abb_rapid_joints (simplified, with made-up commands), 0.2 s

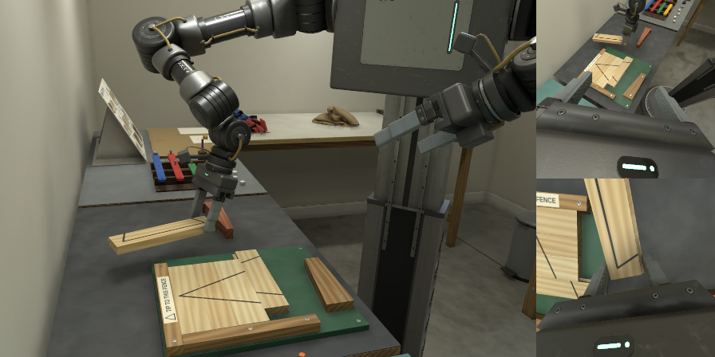R joints 69 53 -113 123 -63 -51 1, 388 -361 937, 30 -15 -94, -44 -90 0, 57. L joints 75 41 -72 106 -57 25 -138, 480 80 1205, -18 -80 -58, -90 37 -22, 110. Torso joints 924. Base. Camera 1166 205 1361, -84 -43 -32, -47 88 4
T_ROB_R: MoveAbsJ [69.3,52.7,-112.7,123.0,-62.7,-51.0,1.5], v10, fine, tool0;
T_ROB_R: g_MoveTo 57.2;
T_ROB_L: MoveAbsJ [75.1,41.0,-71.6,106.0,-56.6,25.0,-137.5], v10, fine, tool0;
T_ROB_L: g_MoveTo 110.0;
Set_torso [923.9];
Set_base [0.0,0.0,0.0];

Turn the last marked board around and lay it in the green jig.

T_ROB_R: MoveAbsJ [66.6,53.8,-113.1,126.9,-52.7,-54.5,-21.9], v200, fine, tool0;
T_ROB_R: g_MoveTo 47.4;
T_ROB_L: MoveAbsJ [75.1,41.1,-71.6,106.1,-56.6,25.0,-137.4], v10, fine, tool0;
